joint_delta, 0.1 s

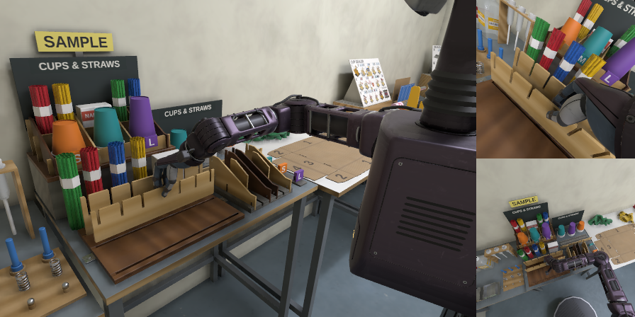R joints 84 37 -91 105 43 -66 88, 573 -55 76, 12 22 -97, 99 -10 10, 1, tips 13 32 104, 17 46 105, 4 44 105, -10 41 102, -24 42 92. Torso joints 568. Base. Camera 116 448 452, 41 -82 -39, -88 -47 5

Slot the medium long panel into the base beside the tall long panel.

R498500500500497499503499t500509497i500494497m499498499r501498499l500500500 B500500500
